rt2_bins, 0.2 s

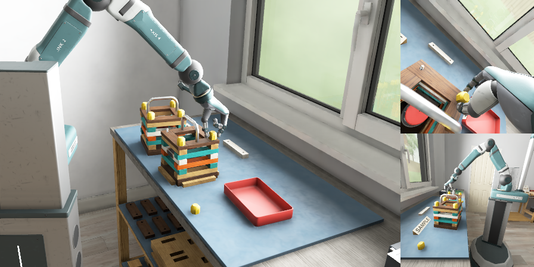R 218 -534 175, -8 9 -99, 33 -94 -11, 15, tips 14 24 124, 17 66 124, 7 43 70. Base. Camera -1079 -396 714, 92 -7 -38, -6 -100 3

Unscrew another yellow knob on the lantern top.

0 127 128 128 140 84 50 255 130 141 125 128 120 126 128 128 129 128 128 128
